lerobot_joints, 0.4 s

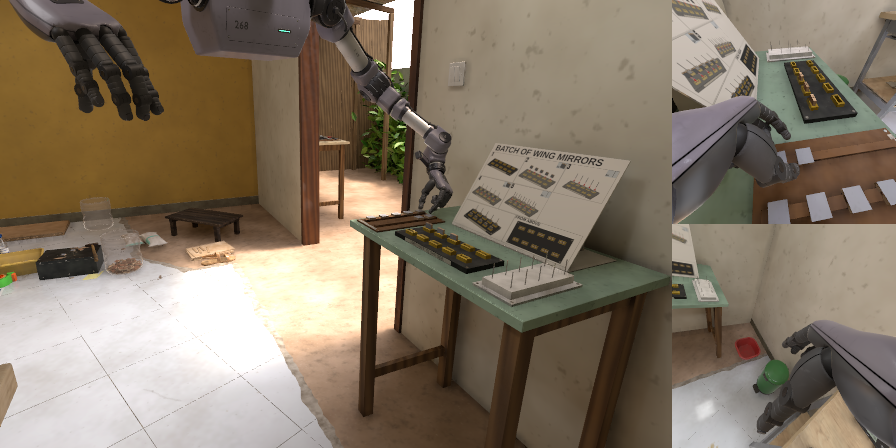R joints -24 96 92 -51 37 142, 454 -448 374, -8 16 -98, 93 37 -1, 96, tips 15 -12 123, 26 105 124, 5 106 125, -16 106 122, -40 102 103. L joints -22 52 67 116 -50 -51, 245 509 35, -14 -50 -85, -99 13 9, 22, tips 15 -21 124, 23 -72 126, 5 -44 74, -11 -40 66, -27 -38 59. Torso joints 630. Base. Camera 1013 -576 384, -72 63 -30, 66 75 1
{"right_j1.pos": -24.5, "right_j2.pos": 96.2, "right_j3.pos": 92.0, "right_j4.pos": -51.3, "right_j5.pos": 37.5, "right_j6.pos": 142.0, "right_grip.pos": 100, "right_thumb_x.pos": 15.0, "right_thumb_y.pos": -12.1, "right_thumb_z.pos": 123.1, "right_index_x.pos": 25.9, "right_index_y.pos": 105.4, "right_index_z.pos": 124.4, "right_middle_x.pos": 5.0, "right_middle_y.pos": 106.3, "right_middle_z.pos": 125.3, "right_ring_x.pos": -16.1, "right_ring_y.pos": 106.2, "right_ring_z.pos": 121.7, "right_little_x.pos": -39.7, "right_little_y.pos": 102.0, "right_little_z.pos": 103.2, "left_j1.pos": -21.6, "left_j2.pos": 51.8, "left_j3.pos": 67.1, "left_j4.pos": 116.0, "left_j5.pos": -50.5, "left_j6.pos": -51.1, "left_grip.pos": 23, "left_thumb_x.pos": 14.7, "left_thumb_y.pos": -20.8, "left_thumb_z.pos": 124.5, "left_index_x.pos": 22.7, "left_index_y.pos": -72.2, "left_index_z.pos": 125.8, "left_middle_x.pos": 5.0, "left_middle_y.pos": -43.8, "left_middle_z.pos": 74.3, "left_ring_x.pos": -11.3, "left_ring_y.pos": -40.0, "left_ring_z.pos": 66.0, "left_little_x.pos": -27.1, "left_little_y.pos": -37.6, "left_little_z.pos": 59.0, "t1.pos": 630.3, "forward.pos": 0.0, "left.pos": 0.0, "turn_left.pos": 0.0}

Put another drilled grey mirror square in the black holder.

{"right_j1.pos": -24.4, "right_j2.pos": 96.1, "right_j3.pos": 91.9, "right_j4.pos": -51.3, "right_j5.pos": 37.6, "right_j6.pos": 142.0, "right_grip.pos": 100, "right_thumb_x.pos": 15.0, "right_thumb_y.pos": -12.0, "right_thumb_z.pos": 123.1, "right_index_x.pos": 25.9, "right_index_y.pos": 105.4, "right_index_z.pos": 124.5, "right_middle_x.pos": 5.0, "right_middle_y.pos": 106.3, "right_middle_z.pos": 125.3, "right_ring_x.pos": -16.1, "right_ring_y.pos": 106.2, "right_ring_z.pos": 121.8, "right_little_x.pos": -39.7, "right_little_y.pos": 102.0, "right_little_z.pos": 103.2, "left_j1.pos": -20.3, "left_j2.pos": 50.7, "left_j3.pos": 65.6, "left_j4.pos": 114.8, "left_j5.pos": -51.8, "left_j6.pos": -51.2, "left_grip.pos": 23, "left_thumb_x.pos": 14.7, "left_thumb_y.pos": -21.8, "left_thumb_z.pos": 124.5, "left_index_x.pos": 22.6, "left_index_y.pos": -70.7, "left_index_z.pos": 125.8, "left_middle_x.pos": 5.0, "left_middle_y.pos": -43.8, "left_middle_z.pos": 74.4, "left_ring_x.pos": -11.4, "left_ring_y.pos": -40.0, "left_ring_z.pos": 65.4, "left_little_x.pos": -27.0, "left_little_y.pos": -37.6, "left_little_z.pos": 58.5, "t1.pos": 630.2, "forward.pos": 0.0, "left.pos": -0.1, "turn_left.pos": 0.0}
